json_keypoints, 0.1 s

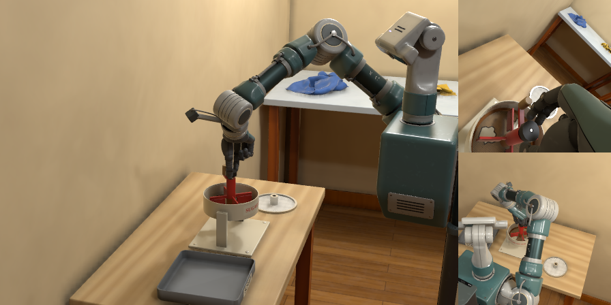R 493 76 191, 1 1 -100, 28 -96 0, 32, tips 15 24 124, 24 70 126, 6 70 125, -10 40 66, -22 39 60. Base. Camera -152 1510 826, 39 -85 -35, -91 -41 0
{"arm": {"points": [491.8, 74.6, 311.4, 486.0, 100.3, 191.5, 500.4, 50.8, 191.3], "thumb": [15.3, 23.8, 124.4], "index": [23.8, 70.4, 125.6], "middle": [6.5, 70.3, 125.0], "ring": [-9.9, 40.0, 66.2], "little": [-21.6, 38.8, 59.9]}, "base": [0.0, 0.0, 0.000]}

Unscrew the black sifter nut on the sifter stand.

{"arm": {"points": [493.4, 74.0, 308.8, 496.0, 96.3, 189.1, 491.3, 54.1, 188.6], "thumb": [15.3, 28.8, 124.4], "index": [23.8, 64.5, 125.6], "middle": [6.5, 66.3, 125.0], "ring": [-9.9, 40.0, 65.9], "little": [-21.4, 38.9, 59.9]}, "base": [0.0, -0.1, 0.000]}
